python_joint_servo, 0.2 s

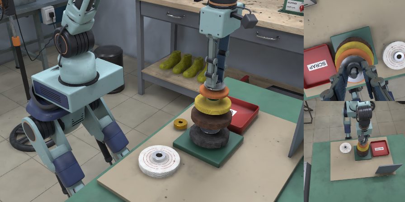R joints 6 27 10 68 -4 85 3, 577 4 234, 1 1 -100, -1 -100 -1, 29. Torso joints 289. Base. Camera 922 -691 630, -53 67 -53, 78 62 0
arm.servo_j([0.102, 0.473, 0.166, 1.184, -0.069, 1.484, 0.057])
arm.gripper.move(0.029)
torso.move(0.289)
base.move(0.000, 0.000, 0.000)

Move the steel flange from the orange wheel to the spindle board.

arm.servo_j([0.101, 0.476, 0.165, 1.152, -0.070, 1.513, 0.056])
arm.gripper.move(0.000)
